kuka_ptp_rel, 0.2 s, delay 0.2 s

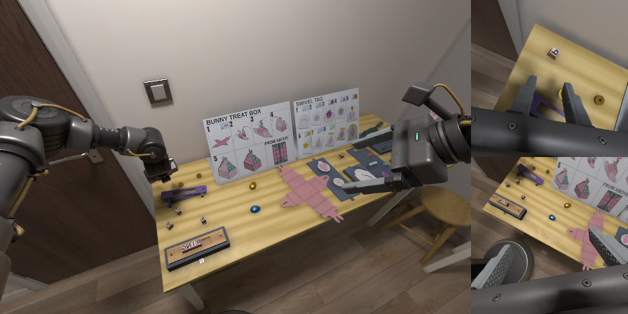R joints -20 127 38 143 -32 10 -68, 408 -214 446, 36 50 -79, 90 -42 15, 110. L joints 91 30 -127 91 -56 -32 10, 621 343 107, 45 28 -85, 61 -79 6, 38. Torso joints 824. Base. Camera 132 6 723, 71 5 -70, 7 -100 0

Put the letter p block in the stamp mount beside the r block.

R: PTP_REL {A1 0.19, A2 0.06, A3 0.07, A4 0.03, A5 -0.02, A6 0.13, A7 0.19}
L: PTP_REL {A1 -3.12, A2 1.05, A3 0.53, A4 -5.60, A5 7.51, A6 3.02, A7 -14.04}
SET_torso({t1 -0.8})
